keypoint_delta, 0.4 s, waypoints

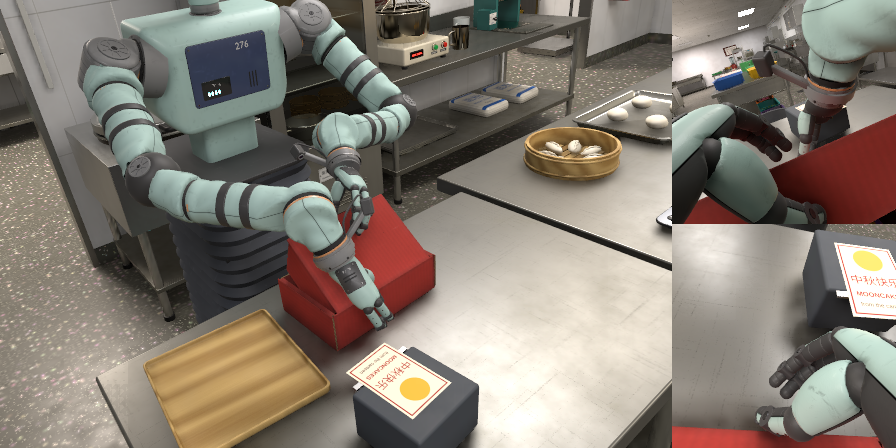R 19 536 666, 34 84 42, 26 35 -90, 19, tips 13 24 104, 18 56 106, 3 55 106. L -33 453 790, -25 80 -55, -60 32 73, 52, tips 14 -6 104, 18 -70 105, 4 -70 105. Base. Camera 591, -5 49 87, 99 10 0

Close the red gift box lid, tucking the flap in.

R500501500499498504501501495t498498500m500500500 L490536512521494474501492498t497495501i500500499m500499500 B500500500
